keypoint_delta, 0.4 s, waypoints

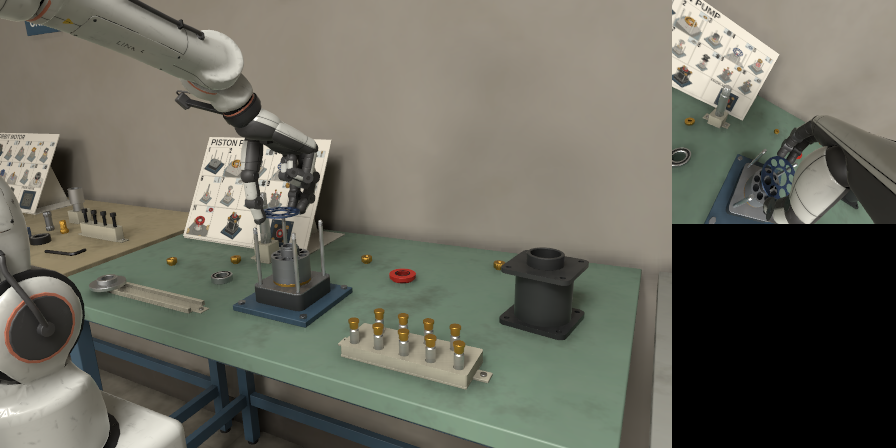R -118 240 954, -1 100 1, 68 0 73, 70, tips 21 19 176, 34 109 178, 9 110 177, -15 61 79, -31 59 72. Base. Camera 432, -2 28 96, 100 5 0

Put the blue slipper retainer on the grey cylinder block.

R509542498513500511494499489t501509500i499494499m500498500r500501500l501500500 B500500500
